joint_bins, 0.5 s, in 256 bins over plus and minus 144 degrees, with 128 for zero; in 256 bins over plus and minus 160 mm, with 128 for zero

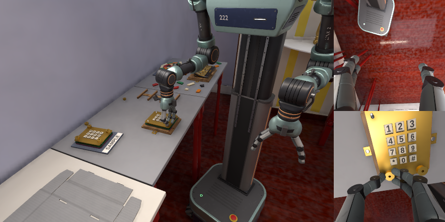R joints -21 -1 112 -1 -91 168, 301 -232 53, 0 0 -100, -98 -19 0, 12, tips 0 -17 145, 12 12 147, -12 12 146. L joints -28 5 128 4 -99 -75, 263 250 115, 0 0 -100, -21 98 0, 126, tips 0 75 145, 12 -74 147, -12 -74 147. Torso joints 924. Base. Camera 875 346 621, -60 -61 -53, -69 72 -6

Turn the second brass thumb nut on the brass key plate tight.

128 128 128 128 128 96 42 128 125 128 128 132 128 128 132 128 128 128 128 128 128 128 255 128 128 128 128 128 128 128 128 128 128 128 128 128
